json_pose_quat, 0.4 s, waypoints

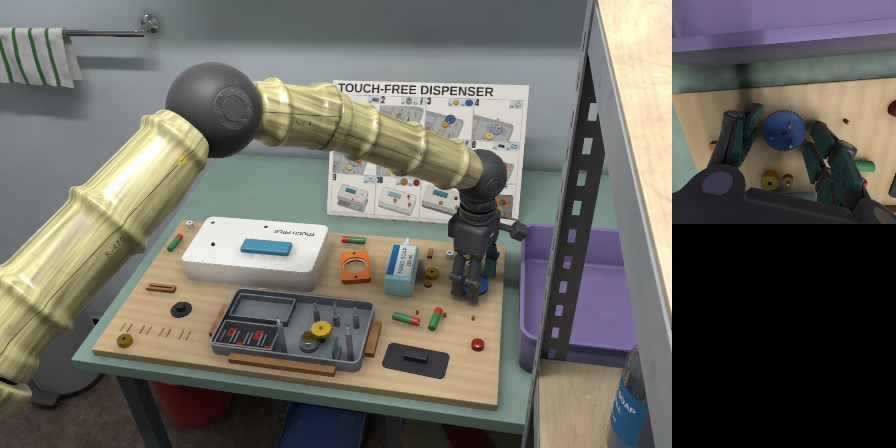R 671 -872 43, 1 0 -100, -86 51 -1, 64. Base. Camera -252 -736 866, 80 10 -59, 6 -99 -8
{"arm": {"position": [0.671, -0.872, 0.043], "rotation": [0.003, -0.493, 0.870, -0.003], "gripper": 0.064}, "base": [0.000, 0.000, 0.000]}

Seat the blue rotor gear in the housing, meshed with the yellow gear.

{"arm": {"position": [0.672, -0.871, 0.043], "rotation": [0.000, -0.491, 0.871, -0.002], "gripper": 0.036}}
